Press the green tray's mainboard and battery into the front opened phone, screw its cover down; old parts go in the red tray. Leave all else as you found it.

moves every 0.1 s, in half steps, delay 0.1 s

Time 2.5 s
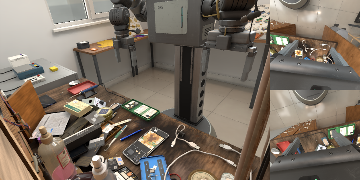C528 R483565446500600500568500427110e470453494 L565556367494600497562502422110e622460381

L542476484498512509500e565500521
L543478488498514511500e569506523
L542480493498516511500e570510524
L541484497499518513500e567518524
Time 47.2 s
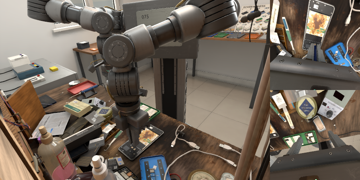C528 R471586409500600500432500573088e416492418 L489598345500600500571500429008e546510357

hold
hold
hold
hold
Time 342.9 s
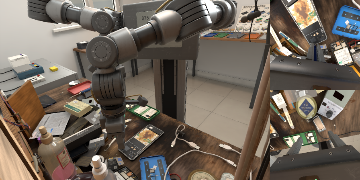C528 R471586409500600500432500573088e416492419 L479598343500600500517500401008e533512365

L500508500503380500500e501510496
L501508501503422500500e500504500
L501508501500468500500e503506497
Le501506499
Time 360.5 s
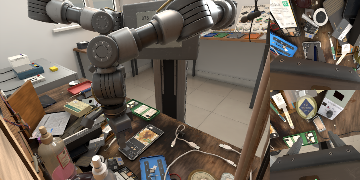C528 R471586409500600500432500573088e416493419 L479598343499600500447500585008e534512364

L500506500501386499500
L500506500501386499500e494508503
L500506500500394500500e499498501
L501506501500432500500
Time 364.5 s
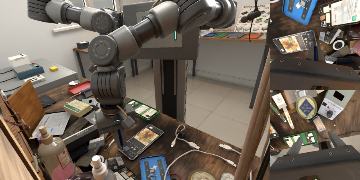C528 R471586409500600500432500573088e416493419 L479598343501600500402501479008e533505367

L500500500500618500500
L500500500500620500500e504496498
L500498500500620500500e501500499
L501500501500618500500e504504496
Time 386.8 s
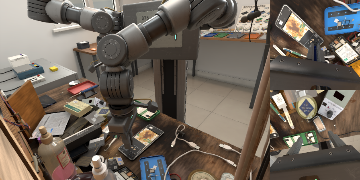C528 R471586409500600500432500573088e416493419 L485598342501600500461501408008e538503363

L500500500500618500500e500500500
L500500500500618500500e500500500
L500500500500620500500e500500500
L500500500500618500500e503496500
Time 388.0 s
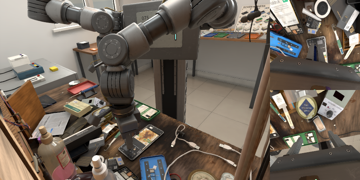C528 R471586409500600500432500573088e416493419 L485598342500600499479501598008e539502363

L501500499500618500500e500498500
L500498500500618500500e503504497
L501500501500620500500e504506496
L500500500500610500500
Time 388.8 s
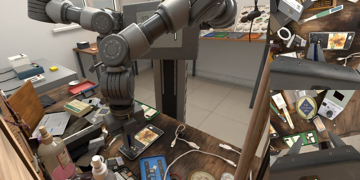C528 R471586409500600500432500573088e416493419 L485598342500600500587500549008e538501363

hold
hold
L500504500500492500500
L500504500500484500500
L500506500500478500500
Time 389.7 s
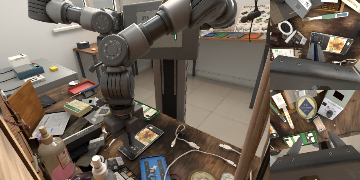C528 R471586409500600500432500573088e416493419 L485598342500600500570500571008e539503363

L500506500500374500500
L500506500499374501500
L501506501500372500500e507522493
L500506500501372501500e503510497
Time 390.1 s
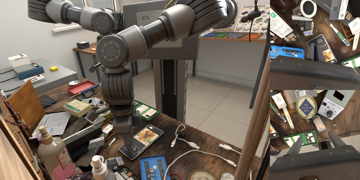C528 R471586409500600500432500573088e416493419 L485598342500600499491501600008e540509361

L500506500500372500500e501504499
L500506500500372500500e500502500
L500506500500374500500e496508502
L500506500501374499500e496508502
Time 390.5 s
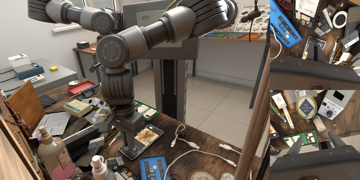C528 R471586409500600500432500573088e416493419 L485598342500600499417500555008e540510360

L500506500500372500500e494504503
L501506501500374500500e499498501
L501506501500372500500e500502500
L500506500501372501500e500502500
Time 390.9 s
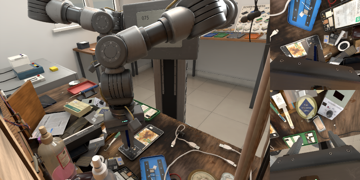C528 R471586409500600500432500573088e416493419 L485598342500600499405500470008e540510361

L500506500503374500500e500502500
L500506500501372499500e496506502
L500506500500372500500e496508502
L500506500500372500500e501506499
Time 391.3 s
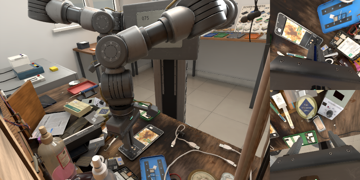C528 R471586409500600500432500573088e416493419 L485598342500600500463500407008e540510361

L501506501501374501500e501506499
L500506500501374501500e500502500
L500506500500380500500
L501506501500422500500
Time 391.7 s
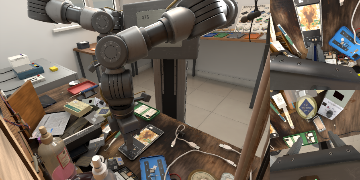C528 R471586409500600500432500573088e416493419 L485598342500600500549500413008e540510361

L500506500500466500500
hold
hold
hold
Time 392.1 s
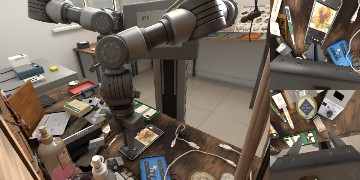C528 R471586409500600500432500573088e416493419 L485598342500600500576500435008e540512360

L500502500e499496501
L500498500501508501500e501482501
L500496500501546501500e499472504
L501498501500588500500
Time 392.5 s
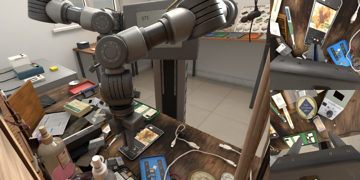C528 R471586409500600500432500573088e416493419 L485598342500600500575500433008e540510360

L500498500500612500500
L500500500500620500500
L500498500500620500500
L501500501500618500500
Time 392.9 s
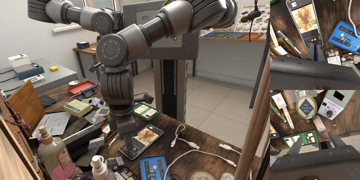C528 R471586409500600500432500573088e416493419 L485598342500600501502501400008e539504363

L500498500500616500500e499490504
L500498500499618501500e501500499
L500500500500618500500e503506497
L500500500500620500500e501502499
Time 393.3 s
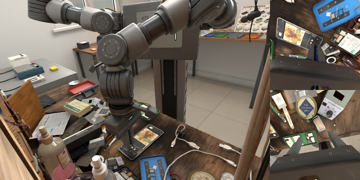C528 R471586409500600500432500573088e416493419 L485598342501600500435500424008e538503363

L500500500500618500500e500500500
L500500500500618500500e503496500
L500500500500618500500e500500500
L500500500500620500500e504498498
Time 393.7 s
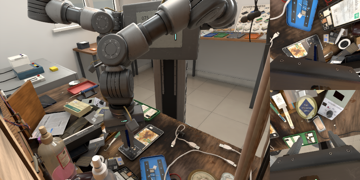C528 R471586409500600500432500573088e416493419 L485598342501600500400501498008e538503363

L500500500500618500500e504498498
L500498500500618500500e504498498
L500498500500618500500e504498498
L500500500500618500500e503496500
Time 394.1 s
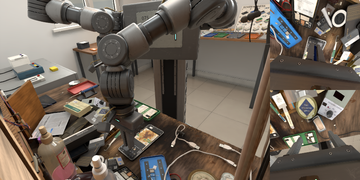C528 R471586409500600500432500573088e416493419 L485598342500600499433501574008e539502363

L500500500500618500500e500498500
L500500500500618500500e501500499
L500500500500618500500e503504497
L501500501500618500500e503504497
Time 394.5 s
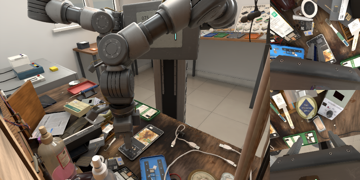C528 R471586409500600500432500573088e416493419 L485598342500600499511501599008e539502363

L500500500500618500500
L500500500500610500500e499496501
L500502500500570500500
L503506500501528499500
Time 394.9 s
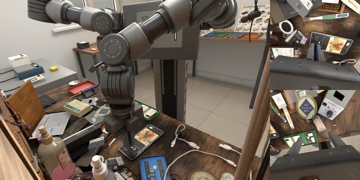C528 R471586409500600500432500573088e416493419 L485598342499600500580501560008e539501363

hold
L500502500500500500500
hold
hold
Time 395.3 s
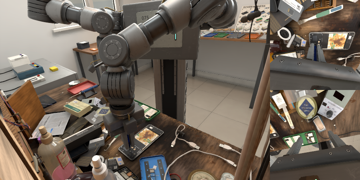C528 R471586409500600500432500573088e416493419 L485598342500600500587500549008e539502363

L500504500500492500500
L500504500500484500500
L500506500500478500500
L500506500500468500500
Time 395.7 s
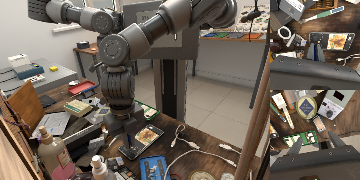C528 R471586409500600500432500573088e416493419 L485598342500600500584500555008e539503363

L500506500500434500500
L500506500500398500500
L500506500500380500500
L500506500500374500500
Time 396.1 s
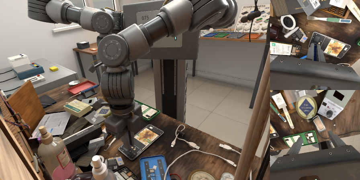C528 R471586409500600500432500573088e416493419 L485598342500600500554500584008e540505362

L500506500501374501500
L500506500501372501500e505518494
L500506500500372500500e500502500
L501506501500372500500e499498501
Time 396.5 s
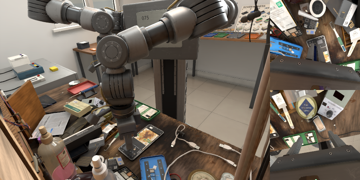C528 R471586409500600500432500573088e416493419 L485598342499600500469500595008e541510360

L500506500500372500500e500502500
L500506500500372500500e494502503
L500506500501374499500
L500506500500374500500e496508502
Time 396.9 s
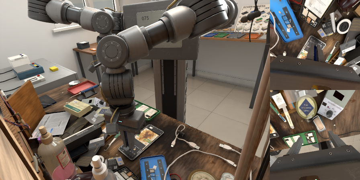C528 R471586409500600500432500573088e416493419 L485598342500600499406500535008e540510360

L500506500500372500500e500500500
L500506500500372500500e500500500
L500506500500374500500e500502500
L500506500500372500500e500502500
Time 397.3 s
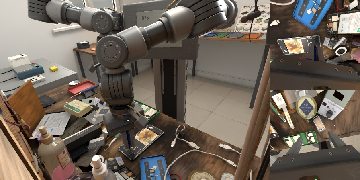C528 R471586409500600500432500573088e416493419 L485598342500600499414500450008e540510361

L500506500501372499500e500502500
L500506500503372500500e500502500
L500506500500374500500e501504499
L500506500500374500500e503506497
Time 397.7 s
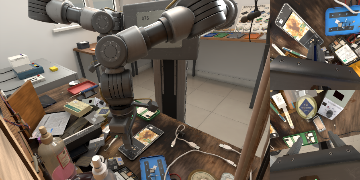C528 R471586409500600500432500573088e416493419 L485598342500600500486500401008e540510361

L500506500500374500500e503506497
L500506500501380501500e501504499
L500506500500424500500
L500506500500468500500
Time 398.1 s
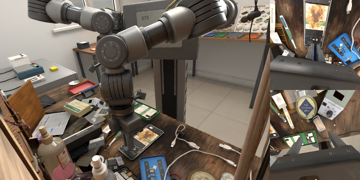C528 R471586409500600500432500573088e416493419 L485598342500600500566500425008e540510360

hold
hold
hold
L500502500
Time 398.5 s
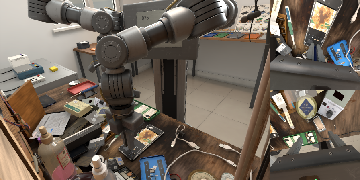C528 R471586409500600500432500573088e416493419 L485598342500600500576500435008e540510360

L500498500503508500500
L500496500501546499500
L500496500500590500500e496472507
L500498503499614501500
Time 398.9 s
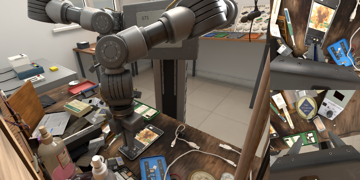C528 R471586409500600500432500573088e416493419 L485598342500600501568500426008e540510361

L501498501500618500500
L500500500500618500500
L500500500500618500500
L500500500500618500500e496490504
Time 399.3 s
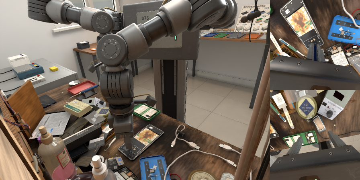C528 R471586409500600500432500573088e416493419 L485598342500600500492500400008e539504363

L500498500500618500500e501502499
L500500500500618500500e503506497
L500500500500618500500
L501500501500618500500e500498500
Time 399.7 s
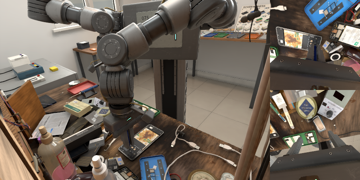C528 R471586409500600500432500573088e416493419 L485598342500600500420500440008e539503363

L500498500500620500500e506500497
L500500500500618500500e503504497
L501500499500618500500e500498500
L500500500500618500500e504498498
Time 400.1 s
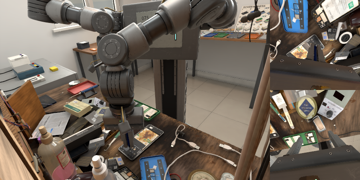C528 R471586409500600500432500573088e416493419 L485598342500600500402500520008e539502363

L500500500500618500500e504498498
L500498500500618500500e504498498
L500498500500618500500e500498500
L500500500500620500500e501502499
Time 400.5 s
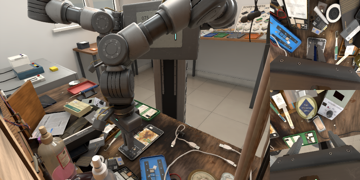C528 R471586409500600500432500573088e416493419 L485598342500600499449501586008e539502363

L500500500500618500500e501500499
L501500501500616500500e501500499
L500500500500618500500e503496500
L500500500500618500500e499498501
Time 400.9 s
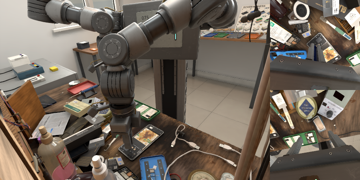C528 R471586409500600500432500573088e416493419 L485598342500600499531501595008e539502363

L500500500500612500500
L500502500500572500500
L501506501
hold
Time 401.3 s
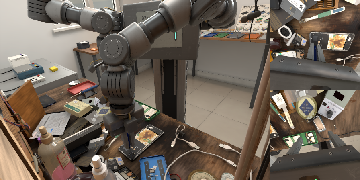C528 R471586409500600500432500573088e416493419 L485598342499600500586501551008e539500363

hold
L500504500501492499500
L500504500501484499500
L500506500500478500500
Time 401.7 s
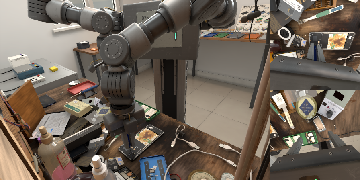C528 R471586409500600500432500573088e416493419 L485598342500600500586500551008e539501363

L500506500500470500500
L500506500500436500500
L500506500500398500500
L500506500500376500500
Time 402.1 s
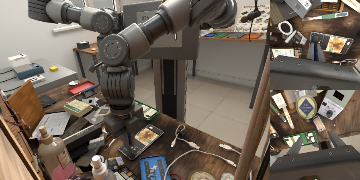C528 R471586409500600500432500573088e416493419 L485598342500600500571500571008e539503363

L500506500500372500500
L500506500500372500500
L501506501500372500500e508524491
L501506501500374500500e504514496
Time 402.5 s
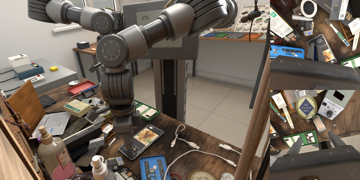C528 R471586409500600500432500573088e416493419 L485598342500600500490500600008e540509361

L500506500500374500500e501506499
L500506500500374500500e496508502
L500506500500374500500e500502500
L500506500500374500500e500502500
